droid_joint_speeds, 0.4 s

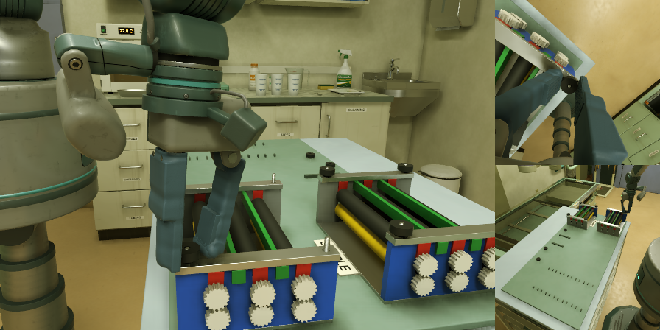R joints 61 54 83 -9 43 -165, 313 -570 112, -9 -4 -99, -93 -34 10, 25. Torso joints 283. Base. Camera 296 -905 296, 24 93 -28, 97 -25 1

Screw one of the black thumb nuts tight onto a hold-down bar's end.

[0.01, 0.02, -0.06, 0.09, 0.14, 1.13, 1.00, 0.000, 0.000, 0.000, 0.000]
